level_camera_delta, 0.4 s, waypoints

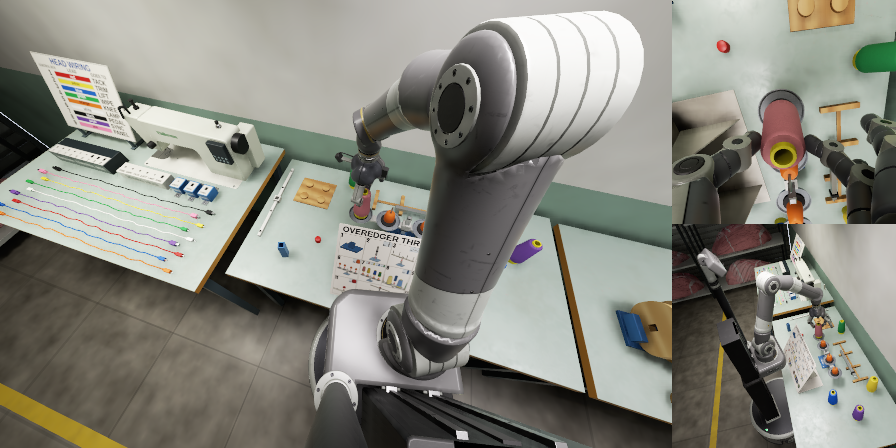R 97 620 494, 4 100 3, 46 -4 89, 46, tips 0 -37 176, 30 95 176, 0 32 178, -30 95 176. Base. Camera 1568, 0 86 51, 100 0 0

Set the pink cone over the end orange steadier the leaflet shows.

R501486500500500500522t500487500i500514493m500515500r500515492 B500500500
